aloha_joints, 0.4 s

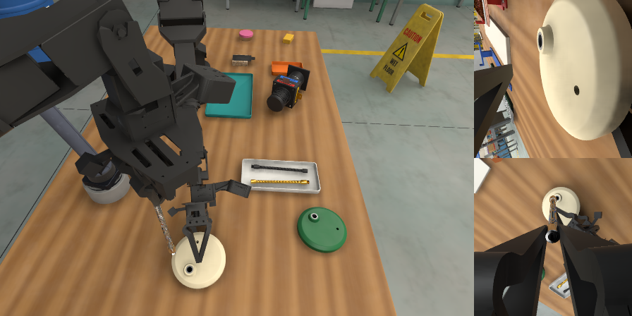R joints 57 6 69 -2 108 1, 268 -163 297, 1 -5 -100, -83 56 -4, 9. L joints 69 36 91 -2 -3 92, 288 -120 36, 30 -77 -56, -20 53 -83, 66. Camera 408 -330 585, -15 65 -75, 97 24 1
[1.202, 0.636, 1.593, -0.039, -0.061, 1.602, 1.00, 0.996, 0.100, 1.203, -0.043, 1.877, 0.010, 0.14]

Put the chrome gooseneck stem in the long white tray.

[1.204, 0.617, 1.531, -0.101, 0.183, 1.679, 1.00, 0.990, 0.095, 1.203, -0.043, 1.877, 0.255, 0.08]
